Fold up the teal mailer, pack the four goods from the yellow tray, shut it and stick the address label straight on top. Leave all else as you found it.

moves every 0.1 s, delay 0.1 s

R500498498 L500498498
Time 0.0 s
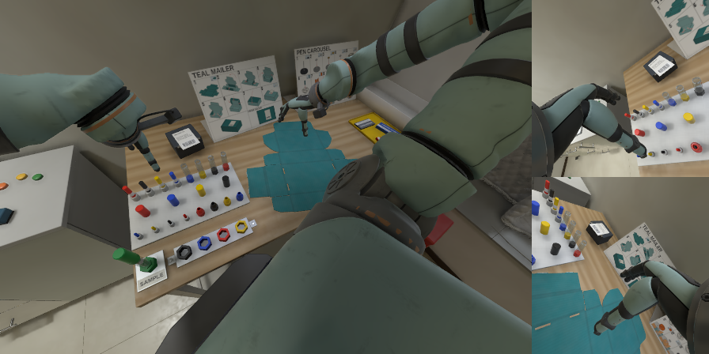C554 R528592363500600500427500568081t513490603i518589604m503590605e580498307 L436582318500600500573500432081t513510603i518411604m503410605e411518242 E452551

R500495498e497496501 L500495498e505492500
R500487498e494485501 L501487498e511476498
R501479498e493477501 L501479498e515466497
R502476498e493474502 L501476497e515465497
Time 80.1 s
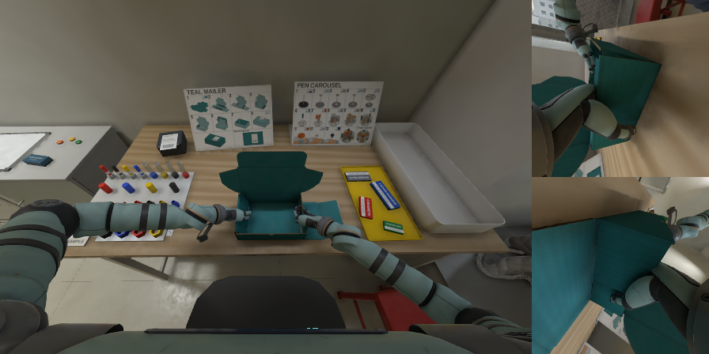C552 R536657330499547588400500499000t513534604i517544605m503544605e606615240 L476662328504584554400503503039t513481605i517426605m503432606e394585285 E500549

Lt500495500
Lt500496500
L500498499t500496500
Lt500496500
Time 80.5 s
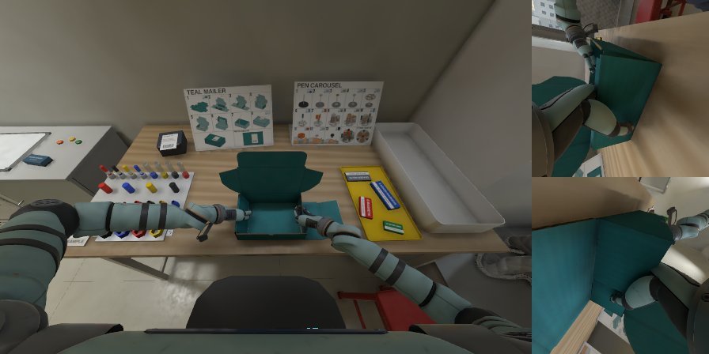C552 R536657330499547588400500499000t513534604i517544605m503544605e606615240 L476661328504584554400503503034t513476605i517426605m503432606e394585285 E500549

Lt500496500
Lt500495500
Lt500495500
Lt500499499
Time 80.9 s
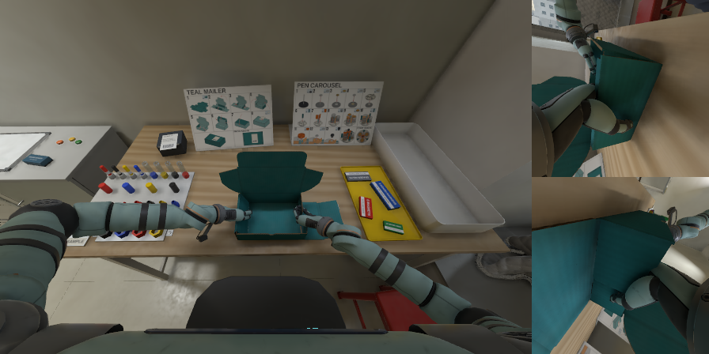C552 R536657330499547588400500499000t513534604i517544605m503544605e606615240 L476661328504584554400504503030t513471605i517426605m503432606e394585285 E500549

Lt501489496i500507500m500506499
Lt502479490i500515499m500510497
Lt503472485i500520497m500512496
L501498499m500508497
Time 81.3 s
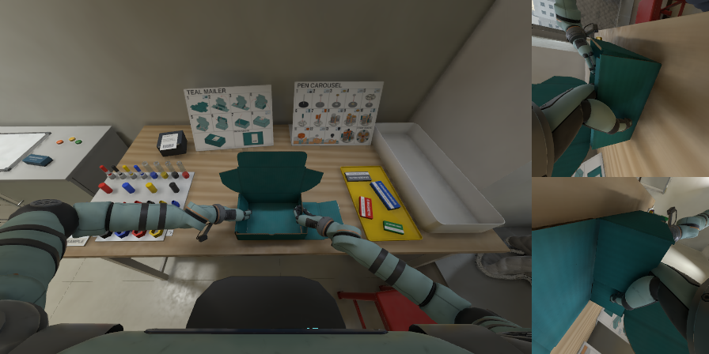C552 R536657330499547588400500499000t513534604i517544605m503544605e606615240 L476661328504584554400503503024t513469604i517430606m503434606e394585285 E500549

Lt503473486i500510498m500507499
Lt504472486m500505500
L502497498501501499500
hold
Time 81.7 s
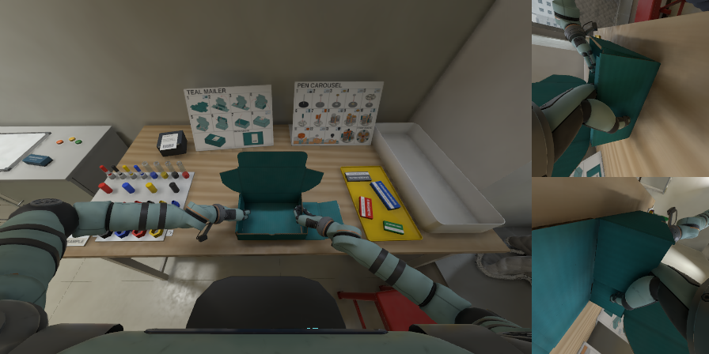C552 R536657330499547588400500499000t513534604i517544605m503544605e606614240 L476661328503584554400502501008t513464603i518444604m503444603e394584285 E500549

hold
L503498499501502497500t503474485m500504499
L504497499501503496500
L503497498500504496500
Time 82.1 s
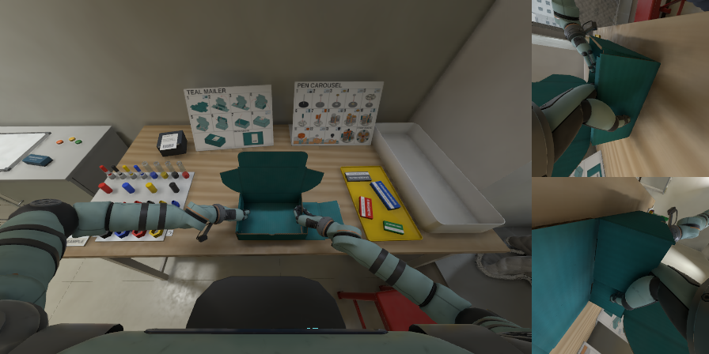C552 R536657330499547588400500499000t513534604i517544605m503544605e606614240 L476661328503584554400502501006t513463603i518445604m503445603e394585285 E500549

L503497498500504496500i500504499m500504498
L503497498501503496500i500503499
hold
hold
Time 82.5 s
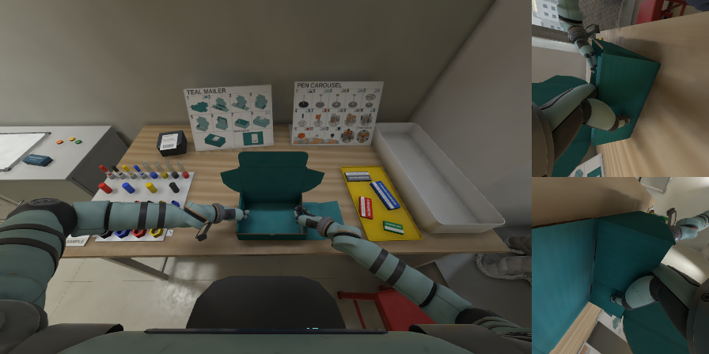C552 R536657330499547588400500499000t513535604i517544605m503544605e606614239 L476661328506584554400505503006t513464604i518445604m503445603e393584285 E500549

hold
L504499499501503495500t502476487i499502499m501503498
L504502498501505493500t502479489i500499500m501502499
L503504498502504495500t501481491i500498501
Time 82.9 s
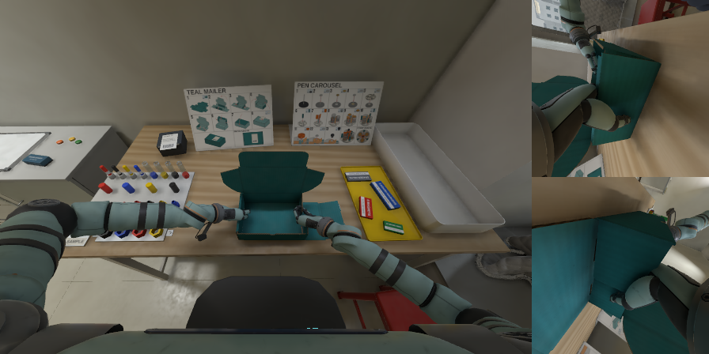C552 R536657330499547588400500499000t513535604i517544605m503544605e606614240 L476661328509584553400508504006t514464604i518445604m503445603e393585284 E500549

L503506498t501482492i500497501m500501500
L502509498502502498500t502482491i500501499m499500500
L502511499i500501499m500499500
Lt503482492
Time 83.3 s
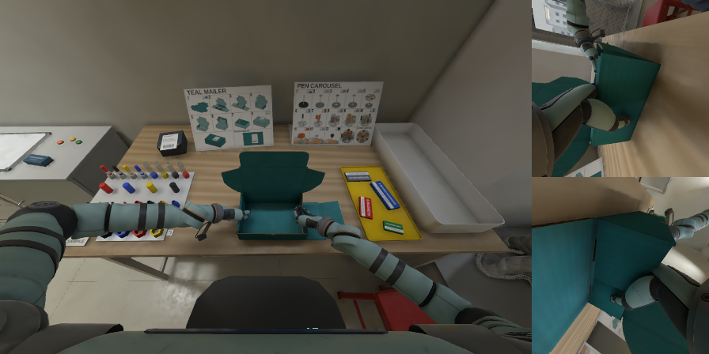C552 R536657330499547589400500499000t513535604i517544605m503544605e606615240 L477662328513584552401512506009t512465604i517443604m504445603e393585284 E500549

Lt503483492i500499500
Lt503483493
Li500499501
hold
hold
